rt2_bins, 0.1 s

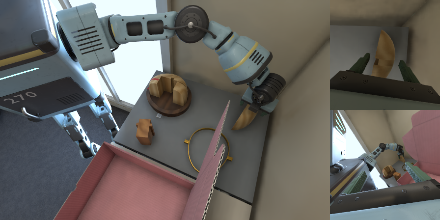R 395 -97 1323, -25 97 -7, 95 23 -21, 110. L 363 770 934, -14 22 -97, 84 54 0, 82. Base. Camera 604 328 1596, -49 12 -86, 35 94 -6

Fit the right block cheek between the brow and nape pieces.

0 128 128 128 128 128 128 0 128 128 124 128 128 128 66 128 128 128
